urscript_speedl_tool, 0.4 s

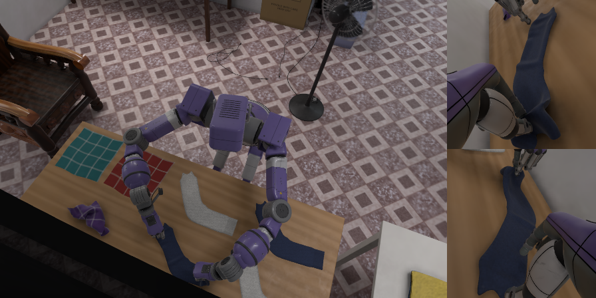R -266 1335 378, 0 100 0, 42 0 -91, 34, tips 14 13 123, 16 81 126, 6 43 74, -10 40 66. L -65 1334 188, -5 98 -20, 96 0 -26, 0, tips 15 -37 125, 17 -52 126, 6 -45 62, -10 -43 56. Base. Camera 2184, 1 86 52, 100 -1 0

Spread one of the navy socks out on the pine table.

speedl(in_tool([0.018, 0.014, 0.015, 0.00, 0.00, -0.09]), a=5) # right
rq_move(166) # right
set_thumb([0.003, 0.003, 0.003]) # right
set_index([0.001, -0.003, -0.002]) # right
set_middle([0.000, 0.000, 0.000]) # right
set_ring([0.000, 0.000, 0.000]) # right
speedl(in_tool([0.000, 0.000, 0.000, 0.00, 0.00, 0.00]), a=5) # left
rq_move(255) # left
set_thumb([0.000, 0.000, 0.000]) # left
set_index([0.000, 0.000, 0.000]) # left
set_middle([0.000, 0.000, 0.000]) # left
set_ring([0.000, 0.000, 0.000]) # left
set_base([0.000, 0.000, 0.000])
